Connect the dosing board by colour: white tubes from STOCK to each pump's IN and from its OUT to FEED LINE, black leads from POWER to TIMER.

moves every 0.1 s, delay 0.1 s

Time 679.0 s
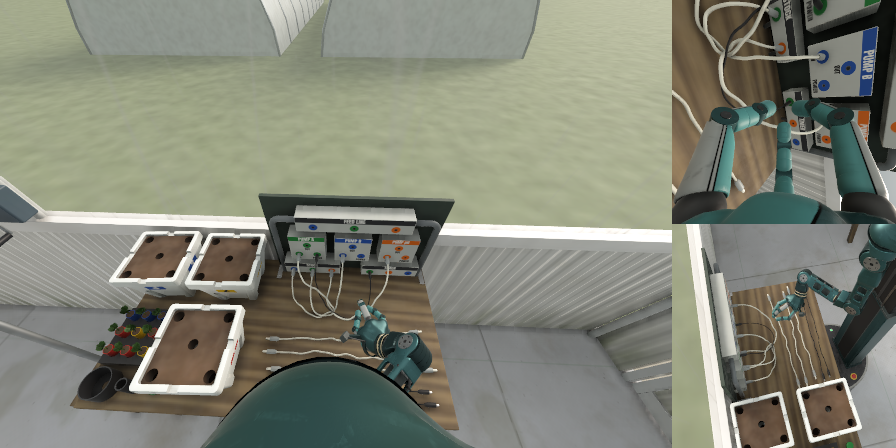C547 R521686329481548586564440548023t500480653i517510652m483510652e496650246

R499504509
hold
hold
hold
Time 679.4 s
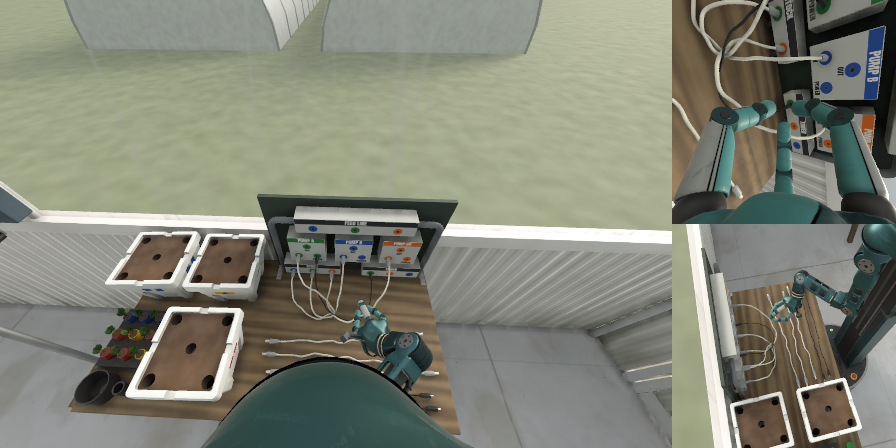C548 R522687326480549585564441549023t500480653i517510652m483510652e497649239

hold
hold
hold
hold
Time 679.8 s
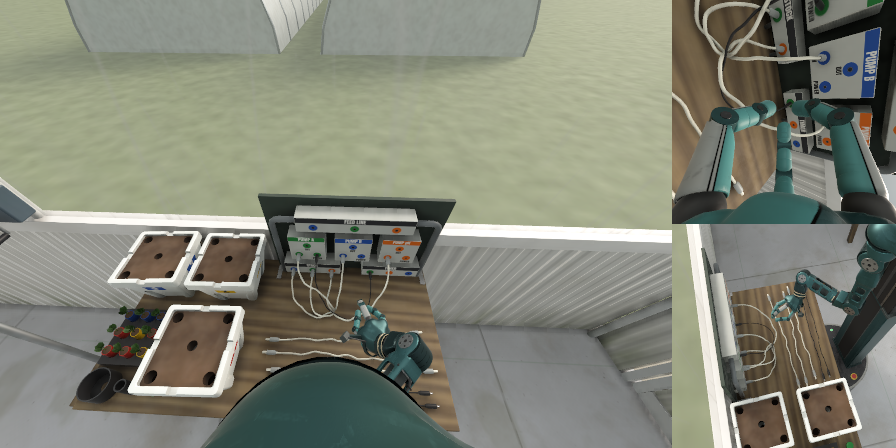C548 R521687327480549585564441549023t500480653i517510652m483510652e497649241

R491503494499496500500
R481506486498492500500
R471511481497488500500
R463515478496484500500
